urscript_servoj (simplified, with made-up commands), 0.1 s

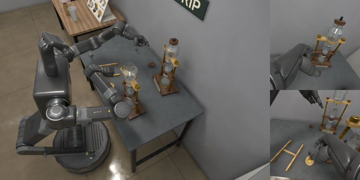R joints 88 5 -74 127 42 -98 117, 354 143 208, -2 52 -85, 100 5 0, 17, tips 15 25 124, 15 69 125, 6 43 74, -10 40 66, -21 39 60. L joints 74 43 -31 101 59 -78 73, 621 201 307, 24 -67 -71, -94 -34 0, 52, tips 15 -1 125, 15 -92 125, 6 -43 74, -10 -40 66, -21 -39 59. Torso joints 180. Base. Camera 336 -750 1138, 14 59 -79, 97 -23 0
right: servoj([1.5340, 0.0941, -1.2867, 2.2246, 0.7394, -1.7075, 2.0401])
right: rq_move(211)
right: set_thumb([0.015, 0.025, 0.124])
right: set_index([0.015, 0.069, 0.125])
right: set_middle([0.006, 0.043, 0.074])
right: set_ring([-0.010, 0.040, 0.066])
right: set_little([-0.021, 0.039, 0.060])
left: servoj([1.2845, 0.7537, -0.5329, 1.7572, 1.0327, -1.3652, 1.2696])
left: rq_move(117)
left: set_thumb([0.015, -0.001, 0.125])
left: set_index([0.015, -0.092, 0.125])
left: set_middle([0.006, -0.043, 0.074])
left: set_ring([-0.010, -0.040, 0.066])
left: set_little([-0.021, -0.039, 0.059])
set_torso([0.180])
set_base([0.000, 0.000, 0.0000])

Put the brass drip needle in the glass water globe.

right: servoj([1.5125, 0.0797, -1.3226, 2.2113, 0.6983, -1.6971, 2.0511])
right: rq_move(210)
right: set_middle([0.006, 0.043, 0.075])
left: rq_move(116)
left: set_thumb([0.015, -0.001, 0.124])
left: set_index([0.015, -0.093, 0.125])
left: set_ring([-0.010, -0.040, 0.065])
set_base([0.000, 0.000, 0.0003])
